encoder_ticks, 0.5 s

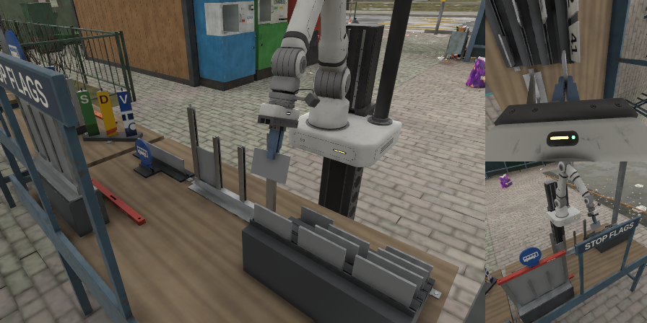R joints -12 14 122 1 22 102, 547 103 1054, 36 8 -93, 93 -3 36, 5. Torso joints 553. Base. Camera 1111 521 1415, -64 -60 -48, -67 74 -3
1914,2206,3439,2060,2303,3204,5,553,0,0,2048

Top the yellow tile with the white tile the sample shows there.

2073,2112,3499,2043,2313,3063,0,553,0,0,2048
